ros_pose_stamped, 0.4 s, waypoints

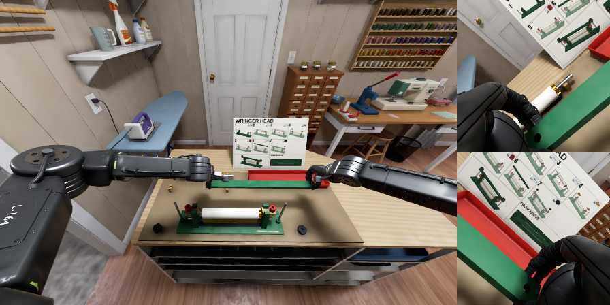R 534 -333 173, 0 1 -100, 100 0 0, 27, tips 14 18 104, 20 57 105, 5 57 105, -8 35 47, -18 34 43. L 535 78 172, -1 1 -100, -100 0 1, 27, tips 12 -18 104, 20 -57 105, 5 -57 105, -8 -34 48, -18 -34 44. Base. Camera 139 -1 669, 76 1 -65, 1 -100 0
right_pose: {position: {x: 0.5345, y: -0.3327, z: 0.1726}, orientation: {x: -0.706, y: -0.708, z: -0.001, w: 0.004}}
right_gripper: {position: 0.0267}
right_thumb: {thumb_x: 0.0143, thumb_y: 0.0179, thumb_z: 0.1044}
right_index: {index_x: 0.0203, index_y: 0.0571, index_z: 0.1053}
right_middle: {middle_x: 0.0052, middle_y: 0.0572, middle_z: 0.1052}
right_ring: {ring_x: -0.0079, ring_y: 0.0348, ring_z: 0.0474}
right_little: {little_x: -0.0179, little_y: 0.0336, little_z: 0.0434}
left_pose: {position: {x: 0.5347, y: 0.0778, z: 0.1723}, orientation: {x: 0.706, y: -0.708, z: -0.006, w: 0.002}}
left_gripper: {position: 0.0268}
left_thumb: {thumb_x: 0.0116, thumb_y: -0.0178, thumb_z: 0.1043}
left_index: {index_x: 0.0199, index_y: -0.0571, index_z: 0.1051}
left_middle: {middle_x: 0.0054, middle_y: -0.0573, middle_z: 0.1048}
left_ring: {ring_x: -0.0081, ring_y: -0.0345, ring_z: 0.0479}
left_little: {little_x: -0.0179, little_y: -0.0335, little_z: 0.0436}
base: {forward: 0.0000, left: 0.0000, turn_left: 0.000}

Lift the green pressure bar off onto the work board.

right_pose: {position: {x: 0.5529, y: -0.3603, z: 0.0690}, orientation: {x: -0.706, y: -0.708, z: -0.001, w: 0.000}}
right_gripper: {position: 0.0117}
right_thumb: {thumb_x: 0.0137, thumb_y: 0.0397, thumb_z: 0.0983}
right_index: {index_x: 0.0190, index_y: 0.0475, index_z: 0.1025}
right_middle: {middle_x: 0.0051, middle_y: 0.0487, middle_z: 0.1019}
right_ring: {ring_x: -0.0084, ring_y: 0.0353, ring_z: 0.0468}
right_little: {little_x: -0.0179, little_y: 0.0345, little_z: 0.0434}
left_pose: {position: {x: 0.5537, y: 0.0502, z: 0.0694}, orientation: {x: 0.706, y: -0.708, z: -0.002, w: 0.001}}
left_gripper: {position: 0.0120}
left_thumb: {thumb_x: 0.0146, thumb_y: -0.0391, thumb_z: 0.0986}
left_index: {index_x: 0.0189, index_y: -0.0475, index_z: 0.1024}
left_middle: {middle_x: 0.0050, middle_y: -0.0486, middle_z: 0.1015}
left_ring: {ring_x: -0.0082, ring_y: -0.0342, ring_z: 0.0484}
left_little: {little_x: -0.0176, little_y: -0.0336, little_z: 0.0437}
base: {forward: 0.0001, left: -0.0001, turn_left: 0.000}
